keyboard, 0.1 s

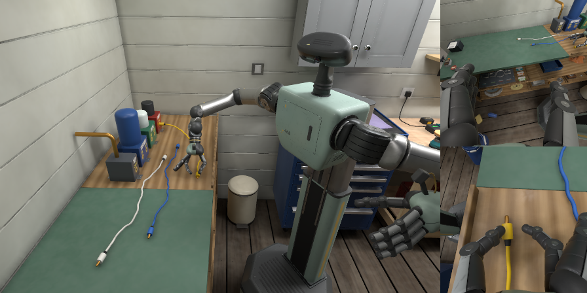R -124 807 1107, 2 78 -62, -99 -5 -9, 28, tips 0 -24 145, 23 103 129, 0 22 147, -23 101 130. L 341 442 418, -86 50 13, 22 14 96, 126, tips 0 76 145, 23 -74 147, 0 -74 147, -23 -74 147. Base. Camera 840, 0 51 86, 100 -1 0

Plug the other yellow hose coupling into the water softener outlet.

R> d2 r6 z15 thumb 0 -4 0 middle 0 3 0
